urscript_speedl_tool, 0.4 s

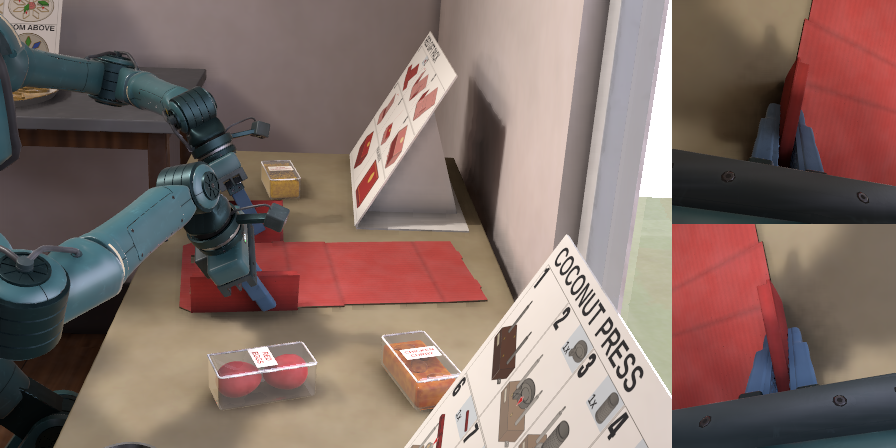R -76 548 1168, 43 83 36, 12 34 -93, 10. L -108 547 1428, 50 83 -23, 12 -33 -94, 10. Base. Camera 574, 1 35 94, 100 -3 0

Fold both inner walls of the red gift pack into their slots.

speedl(in_tool([0.000, 0.000, -0.001, -0.10, -0.01, -0.05]), a=5) # right
rq_move(232) # right
speedl(in_tool([0.001, 0.001, 0.000, 0.10, 0.01, 0.06]), a=5) # left
rq_move(233) # left
set_base([0.000, 0.000, 0.000])
